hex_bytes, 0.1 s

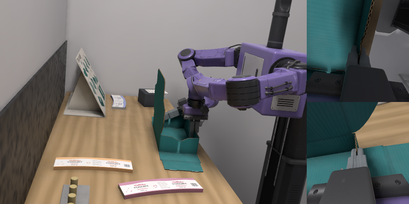R 106 452 1502, -88 47 -7, -8 0 100, 2. L 214 465 1328, 6 100 1, 100 -6 8, 7. Base. Camera 507, 3 25 97, 99 -11 0

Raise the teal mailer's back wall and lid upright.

800800800800800800FEC800800800800800800FFF800800800
